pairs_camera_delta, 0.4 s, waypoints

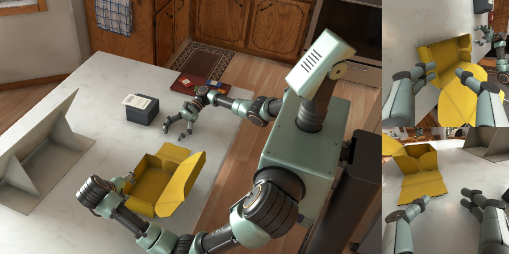R -76 28 1637, -60 73 -31, -78 -45 44, 60, tips 0 -39 146, 12 38 147, -12 38 147. L -210 207 1271, 25 12 96, 54 -84 -3, 36, tips 0 27 145, 12 -26 146, -12 -26 146. Base. Camera 2073, 4 -74 -67

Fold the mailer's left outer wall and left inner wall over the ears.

R: position x=+0 y=-1 z=+1 rotation rx=+0.1 ry=+0.1 rz=+0.0 grip=+1 thumb thumb_x=+0 thumb_y=+0 thumb_z=+0 index index_x=+0 index_y=+0 index_z=+0 middle middle_x=+0 middle_y=+0 middle_z=+0 | L: position x=-22 y=-18 z=+17 rotation rx=+9.3 ry=+4.0 rz=+26.3 grip=+1 thumb thumb_x=+0 thumb_y=+0 thumb_z=+1 index index_x=+0 index_y=+0 index_z=+1 middle middle_x=+0 middle_y=+0 middle_z=-1 | base forward=+0 left=+0 turn_left=+0.0
